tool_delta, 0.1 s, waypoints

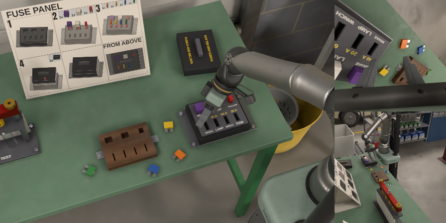R 130 1244 724, -38 86 -34, -36 -47 -80, 47. Camera 2161, 2 86 52, 100 -2 0

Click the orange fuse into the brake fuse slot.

R494521517498504449500
